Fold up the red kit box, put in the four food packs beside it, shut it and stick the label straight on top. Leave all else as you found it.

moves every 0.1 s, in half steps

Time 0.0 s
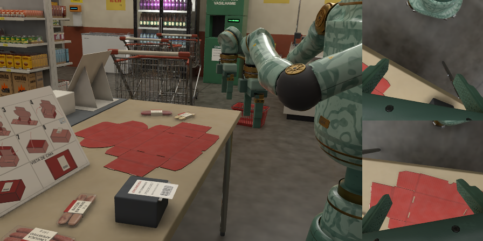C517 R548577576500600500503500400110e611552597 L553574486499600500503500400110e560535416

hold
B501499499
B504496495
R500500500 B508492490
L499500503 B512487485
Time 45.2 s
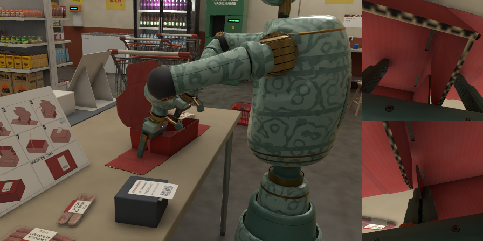C517 R495616608458588520458500409003e551529649 L472625549473595513456500410110e489546475

hold
R502506499502500504490 L494502501503502505460
R504504498504500507500 L490500503505504509460
L495500503505504509460
L498502501503502505460
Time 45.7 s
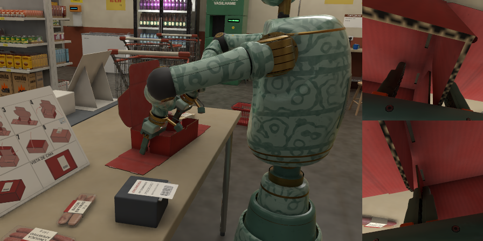C517 R495617608455587522457501410002e550530649 L471624550469594516455500411056e490546474

L500504500501500502460
L500506500500500500471
hold
hold
R502502499501500502540
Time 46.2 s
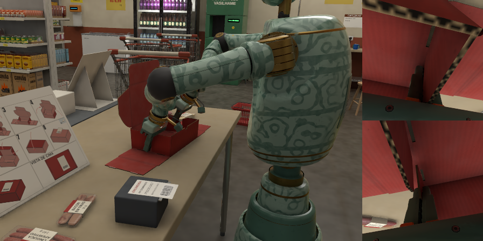C517 R495617608455587522457501410002e550530649 L471624550469594516454500411003e490546474

R502502499501500502540
R500500500501500502540
R499498498500500500524
hold
R500500500
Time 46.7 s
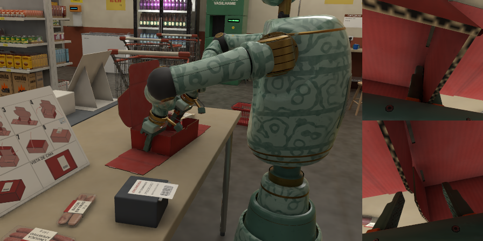C517 R495617607455587522457501410065e550530649 L471624550469594516454500411003e490546474

R501492502
R515452506499500498500e513460516
R529412516495500496500e531428531
R548418542486498483500e570430560
R562448571474498469500
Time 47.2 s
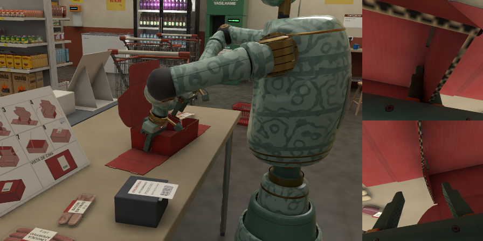C517 R501604612459590518458499409065e558520656 L471624550470594516454500411003e490546474

R572470593466498459500 L502508499
R576480600462498457500
R574482605464500463500 L501508497506500499500
R569484608471500473500 L501508497511500496500
R566486615481500486500 L501508497517500493500
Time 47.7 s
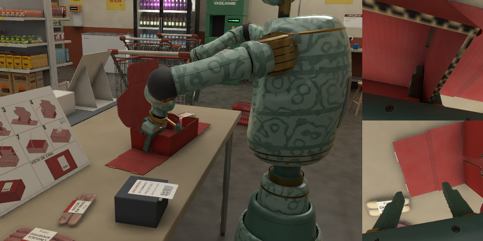C517 R520598638490599489457486411065e587518672 L471624550471594519454504411003e490546472

R559496611488498495500 L501508497517498493500
R545540585488500502500 L501508497517498493500
R524586548487500505500 L501508497515500494500
R501606506 L502508499510500497500
R488598479498500501500e459530495 L502508499
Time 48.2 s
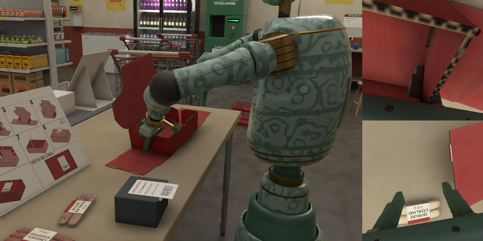C517 R529611655490597478457476413065e599526674 L470624550477592530455517412003e492547466

R489560476e463516495
hold
hold
R500500500
R498500496
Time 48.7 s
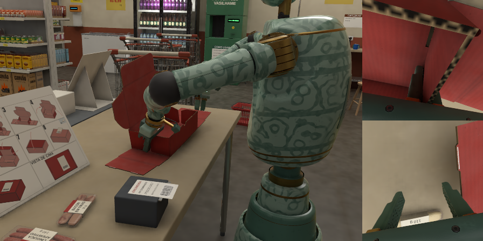C517 R527619652490597478457476413065e595528674 L470624550476592530455517412003e491548466

R491500484498500501500
R485496472496500502500 L502508499498500501500
R487490473493500504500 L502508499491500505500
R489486481491500505500 L503508501486500508500
R488494475491500505500 L505510504486500508500
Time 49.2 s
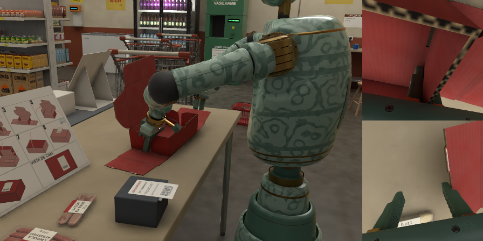C517 R525617647487596474458471414064e594529674 L470624549473593524455510411003e491547469

R483502466493500504500 L504510503486500508500
R479498457 L503508501489500506500
R477492454502498499500 L503508501495500503500
R478500453
R478510453
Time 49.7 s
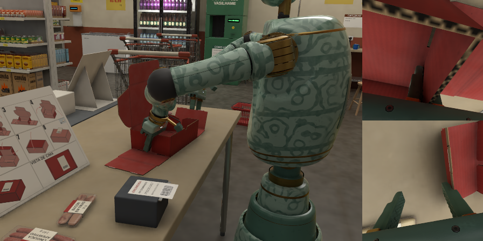C517 R520617637486595472458469415064e588529672 L471624550469594516455500411003e490547474

R477490451496500502500
R474460444491500505500
R468450433486502512500e486482496 L501508502
R464454426485504518500 L501508502501502502500
R462468423486504519500
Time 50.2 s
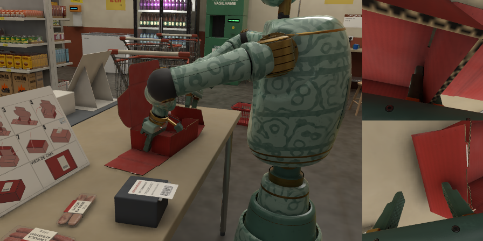C517 R513609622479591465459459418064e583526671 L471624550469594516455500411003e490547474

R461478421491506521500
R462490423499508519500
R464498426505510518500
R469508435513510516500
R476514445520510512500
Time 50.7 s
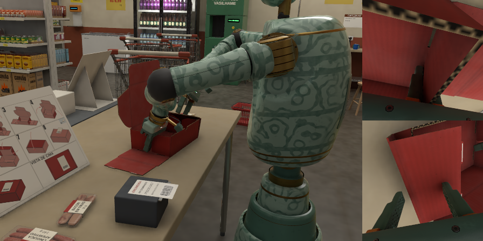C517 R503607603461587468461453421065e572527666 L471624550469594516455500411003e490547474

R484520463529508507500
R489522481534508504500
R493526492536506503500
R499530498535506501500
R501534506536504499500
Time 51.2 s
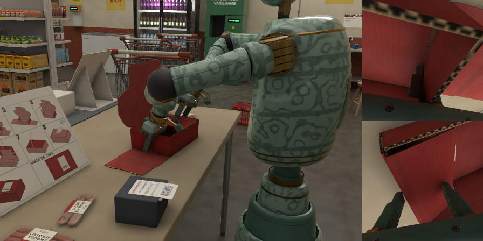C517 R501612597456590496457475413065e557530656 L471624550469594516455500411003e490547474

R505538513536502494500
R512542525531500490500
R517540534525500488500
R512526525516500491500
hold
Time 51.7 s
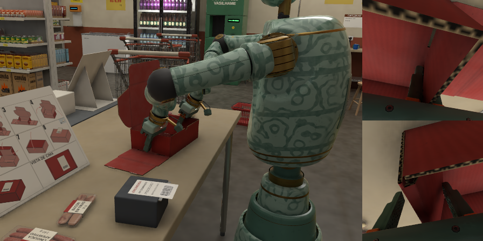C517 R503621603462591518456499410065e550532649 L471624550469594516455500411003e490547474

R501502502
hold
R501500502502500499460
R501500502502500499460
R500500500500500500460
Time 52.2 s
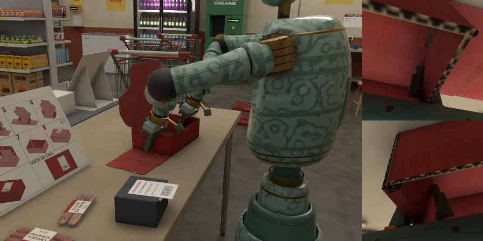C517 R503621602462591518456499410026e550532649 L471624550469594517454501411003e490547474

R501502506502500499475
hold
R500502504504500498500
hold
R501506502
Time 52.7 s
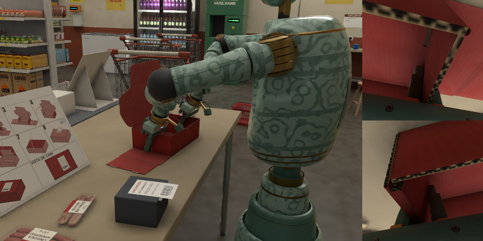C517 R503621603462591517456498410020e551532649 L471624550469594517454501411003e490547474

R500508500
R500512500e492500490
R500518500
R500522500
R500528500
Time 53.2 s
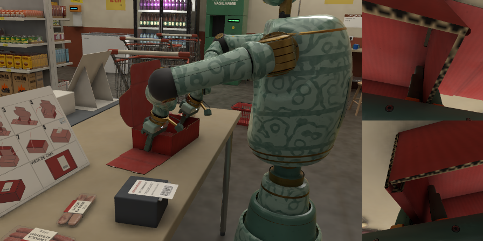C517 R503621603461590518456499410019e550531649 L471624550469594517453501411003e490547474

R501532502
hold
R501524502
R501514502
R500512500
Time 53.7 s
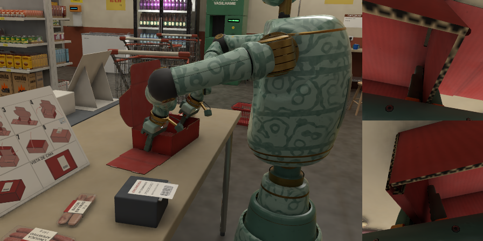C517 R503621603461590518456499410019e550532649 L471624550469594517454501411003e490547474

R500512500
hold
hold
hold
hold
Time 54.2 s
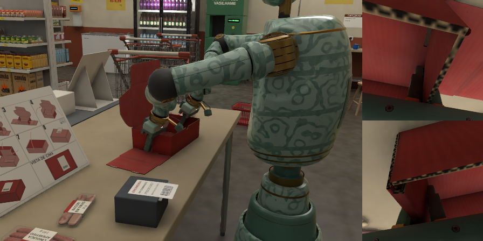C517 R504621603461590519456499410017e550532649 L471624550469594517454501411003e490547474

R499506498
R499500498
R499498498
R499496498502500499493
R498496496500500500495
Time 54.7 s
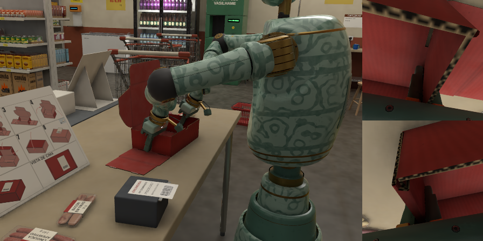C517 R504621603462591520455501411009e550531648 L471624550469594517454501411003e490547474

R498496496498498501495
R498498496498498501495
hold
hold
R501498497
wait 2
R499502498498498501505
R499506498
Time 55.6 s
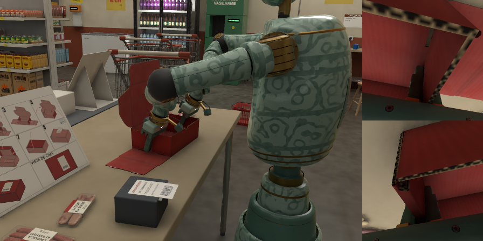C517 R503621603462591519455501410009e550531648 L471624550469594516454500411003e490547474

R501512497
R501516497
R501520497
R501524497497498499505
R501526497
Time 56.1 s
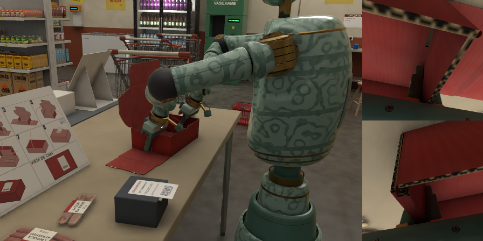C517 R504622603462591519456500410009e550532648 L471624550469594516454500411003e490547474

R499526498
R499522498
R499522498
R499512498
R499502498
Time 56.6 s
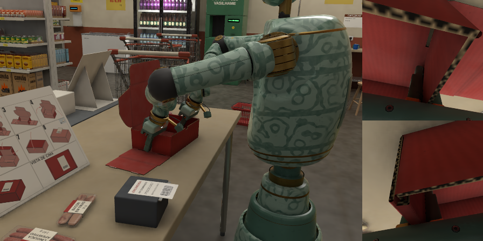C517 R504623603463591519455500410010e550533648 L471624550469594516454500411003e490547474

R499498498
hold
hold
R499500498500500500490 L499506498500500500540
R502500499 L499502498500500500540
L499494498500500500540
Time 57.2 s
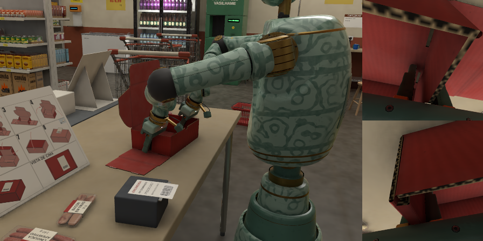C517 R503623603463591519456500410009e550533648 L471624550470594516454501411038e490547474

R501500502 L500476500499500503527
L500436500e492458493
L500400496500498500500e490436485
L496396480501500493500
R502500499 L489414460499500487500
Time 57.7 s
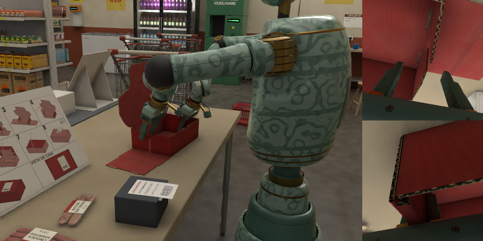C517 R503623603463591519456500410009e550533648 L471607548470594516454501411065e488536469

L477442433496500477500
L466466409496500468500
L459480392496502463500
L455486390499502464500
R500500500495500503500e507498508 L452486389499502469500
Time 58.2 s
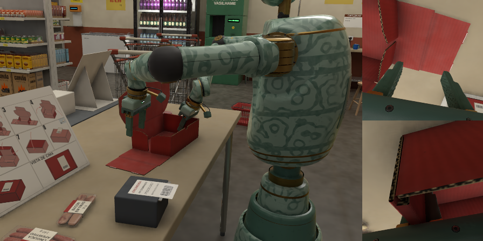C517 R504623603463591519455500410009e550533648 L462598525496599514455510411065e493530453

R501500502487500505500e518500520 L451488387501500477500
R502500504483500507500 L449488387501500486500
R504500503483500507500 L450498393505500493500
R504498503483500507500 L461538421511500494500
R501498502485500506500 L480586456512500493500
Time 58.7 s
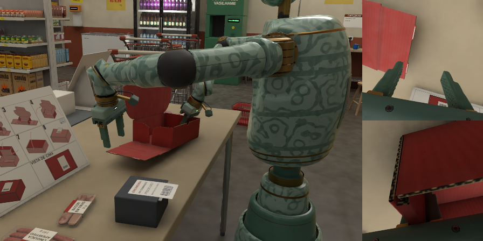C517 R504623604457590508456487411009e556535654 L450599498509598519456521413065e499532442

R499498503491500505500 L500606496
L513598523
L514560525
L507522512501498502500
hold
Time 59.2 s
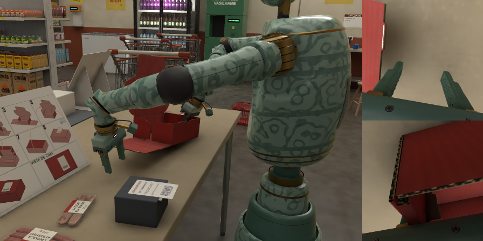C517 R504623604456590504456483412009e558535656 L450618500511597522457525413065e498541446

hold
R502500499
hold
L507500508e497494504
R500500500502500499500 L513498523502500499500e495494507
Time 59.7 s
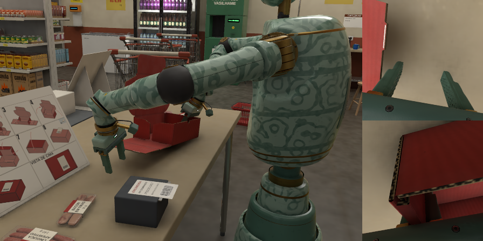C517 R504623604456590505456483412009e558535656 L451618501511597522457525413065e498540446

R499500498505500497500 L515492531505500497500
R499500498511500494500 L513488523507500496500
R499500494514500492500 L512490521509500495500
R498500492514500492500 L515500528509500495500
R498500492511500494500 L520502539
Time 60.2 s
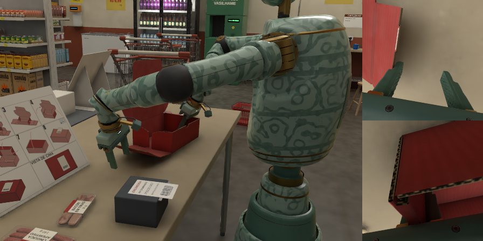C517 R504623604461591516455496411009e552533651 L454616506514595528458531415064e498540446

R498500492507500496500 L522494545
R499500494 L524494548498502501500
L525508546
L525502546501500502500
L528472551506500499500
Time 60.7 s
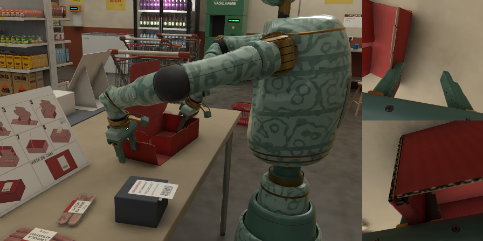C517 R504623604463591519455501410009e550533649 L459615517514595528458531415064e496541449

R500500496500500500500 L532456562513500495500
L533452568520498496500
L536462574523494501500
L541472578524492503500e500498500
L541482578520492507500
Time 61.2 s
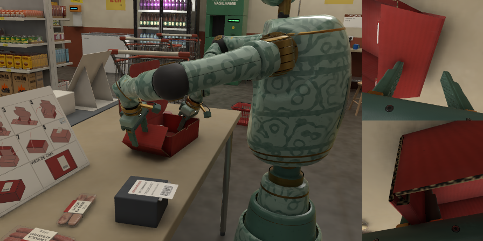C517 R504623603463591519455501410009e550533648 L468606535513589544461545420065e495539450

L539494574514492513500
L536502569508490518500
L532510558501490522500
L524516544492492527500
L515520528486494528500
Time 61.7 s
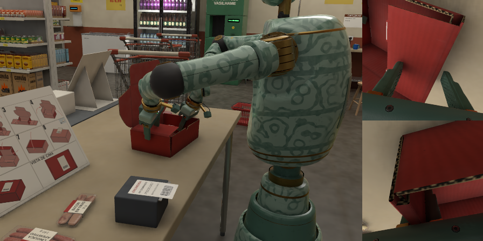C517 R504623603463591519456501410009e550533648 L476607552494587548460542419065e493540457

L508522514482494530500
L505528504480494529500
L502532499479496528500
L498536492475498525500
L489538481473498522500
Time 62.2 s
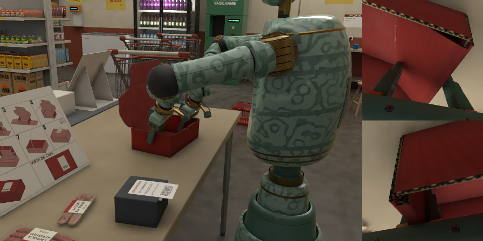C517 R504623603463591519455500410009e550533648 L477614554470590532456517412065e490543467

L483540468473500517500
L484534468479500512500
L493516483489500506500
L499504494
hold
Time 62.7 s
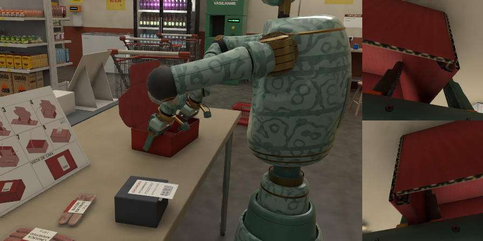C517 R504623603463591519455500410009e550533648 L475620549462590520455501411065e490545470

hold
L499500498498500501460
L499500498498500501460
L500500500500500500460
L497500495498500501467
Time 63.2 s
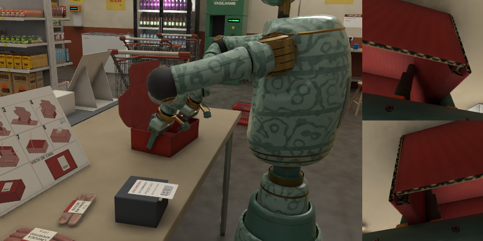C517 R503623603463591519456500410009e549533648 L475620549463590520455502411026e490545471

hold
hold
hold
hold
hold
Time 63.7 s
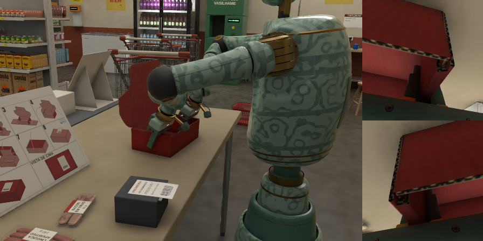C517 R504623603463591519455501410009e550533648 L475620548462590520455500411009e490545470

L501500502
hold
hold
L501498502
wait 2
L503502501499498498505
L502506499
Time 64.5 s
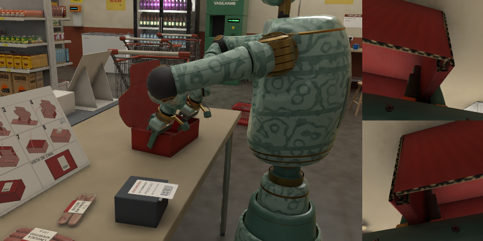C517 R504623603463591519456501410009e550533648 L475620549462590519455500411009e490545470

L502512499
L502516499
L502522499
L502524499
L500526500500498500500
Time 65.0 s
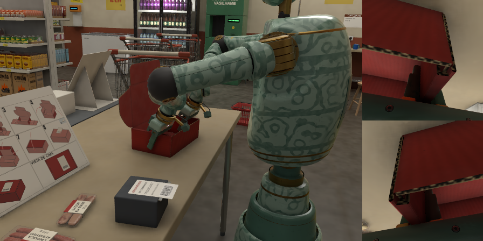C517 R504623603463591519455501411009e550533648 L475621549462590519455500411010e490546471

L500526500502500499505
L500524500
L502522499
L500510500500498500500e498500505
L500502500
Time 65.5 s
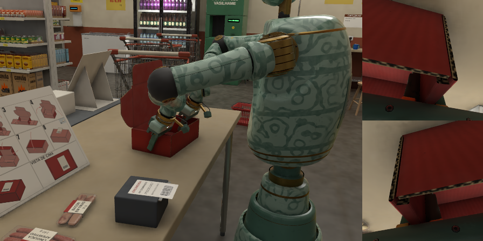C517 R504623603463591519455501411009e550533648 L475622549462591519455500411010e490546471

L500498500
hold
hold
hold
R500498500500500500540 L500496500500500500540
R502488499500500500540 L502488499500498500540
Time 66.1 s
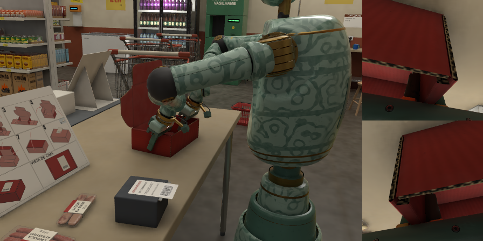C517 R504623603463591519455501410020e550533648 L475622548462591519455500411011e490545471

R507456496500500500540 L508456498500498500540
R515420494500500500533e505436509 L514420492500500500523
R520394496500496500500 L524390485498498501500
R523390508501490497500 L534384470494494497500
R514416550500476491500 L549404439481484486500e498412480
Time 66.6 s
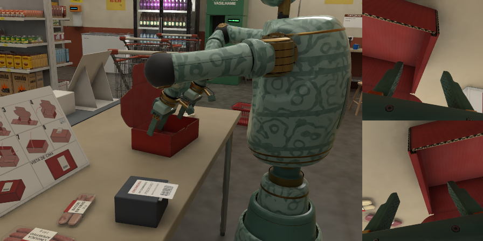C517 R507603603463591518459501409082e554518652 L479601545463591517457499410065e489533466

R503450592501460486500 L563430403468474474500
R494472622501450481500 L572446382459468468500
R492480630503446480500 L570454383460468465500
R491480633505444481500 L546470422473478476500
R491480633510442481500 L518488470
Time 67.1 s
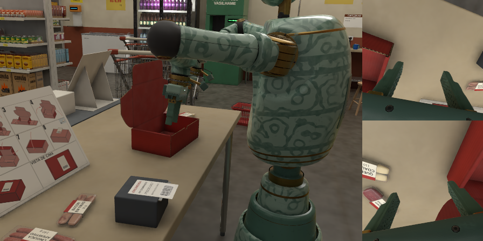C517 R506595632473596505500506400082e577515668 L495588520484598486476482404065e491515460

R490482638513442482500
R491484640514442483500
R491482637516442484500
R493482627516444484500
R497488582510464490500
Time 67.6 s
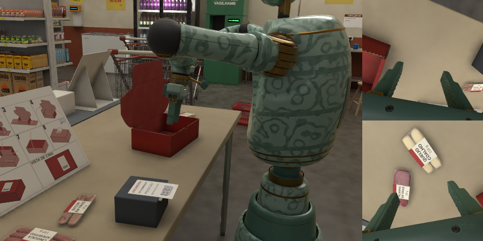C517 R504590668486599505551511415082e582518670 L495587520486598484477481405065e491515460

R499496530505486497500
hold
hold
hold
hold
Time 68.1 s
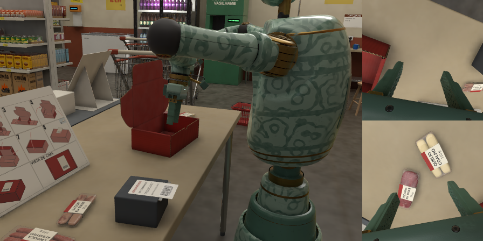C517 R504590672487599506556512418082e582518670 L495588520486598484477481405065e491515460

R500500500
hold
R500500500
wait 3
B496501499
B485503496
B475505493
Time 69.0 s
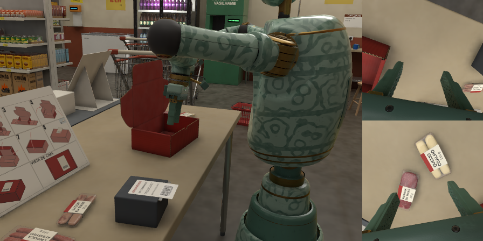C517 R505591671488599506556512418082e584518668 L496588519486598483476481405065e493515459

L509496495 B473505493
B482504495
hold
hold
hold
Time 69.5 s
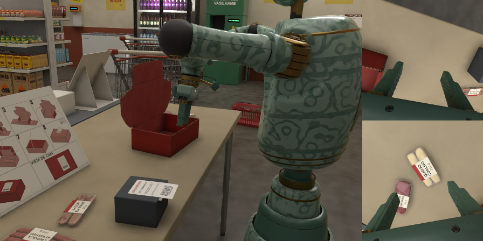C517 R514590668487599507555512417082e593518665 L503588516486598484475481405065e498515457

hold
hold
hold
hold
hold
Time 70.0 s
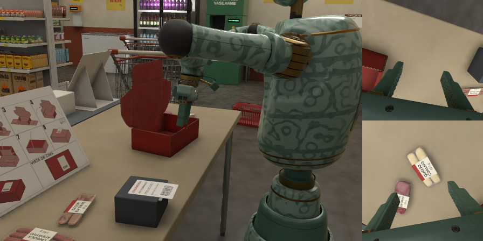C517 R514590668487599507555512417082e593518665 L503588516486598484475481405065e498515457

hold
R502502499e501510502 L502502499
R500516500e504546507 L500514500e498494508
R500534500e506582511 L500532500e493494513
R501544502e506594511 L498542501e494500517
